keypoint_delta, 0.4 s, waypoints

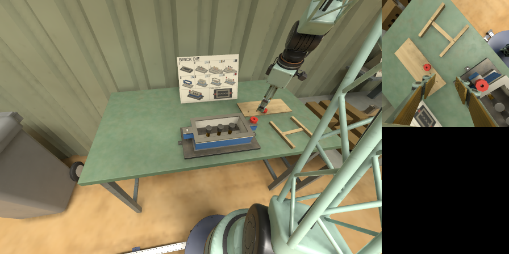R 400 484 610, 5 98 18, -62 17 -77, 68. Base. Head -11 48. Camera 648, 0 74 67, 100 0 0

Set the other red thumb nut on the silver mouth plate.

R554514569457507504535498466 B500500500
